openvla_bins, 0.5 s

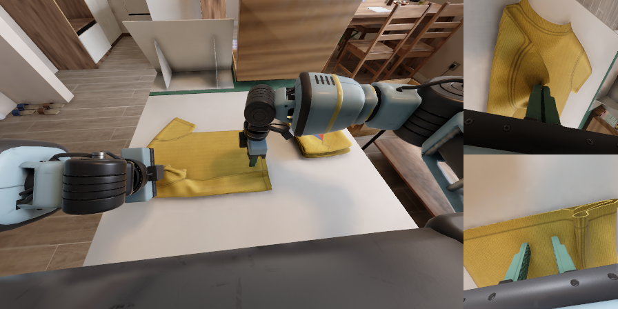R 66 11 520, 0 59 81, 8 81 -58, 36. L -204 43 434, -4 0 100, -7 -100 0, 2. Base. Head -6 54. Camera 1244, 0 -58 -81

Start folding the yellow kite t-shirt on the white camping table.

128 128 128 128 128 128 84 129 123 144 144 127 129 0 128 128 128 128 128
